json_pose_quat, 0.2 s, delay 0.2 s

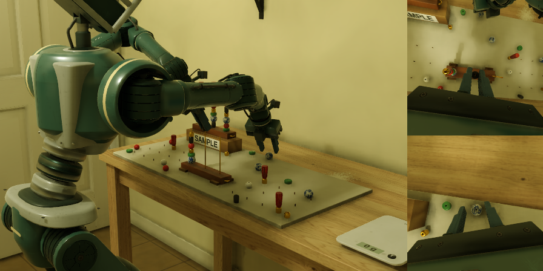R 691 -13 52, 48 17 -86, 35 -94 2, 42. L 422 2 173, 49 -5 -87, -10 -100 0, 15. Base. Camera -619 -1265 590, 61 75 -26, 77 -63 -1
{"right": {"position": [0.691, -0.013, 0.052], "rotation": [0.039, -0.949, -0.176, -0.258], "gripper": 0.042}, "left": {"position": [0.422, 0.002, 0.173], "rotation": [0.014, 0.965, -0.046, 0.257], "gripper": 0.015}, "base": [0.000, 0.000, 0.000]}

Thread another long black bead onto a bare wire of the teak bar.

{"right": {"position": [0.691, -0.013, 0.040]}, "left": {"position": [0.422, 0.001, 0.122], "gripper": 0.010}}
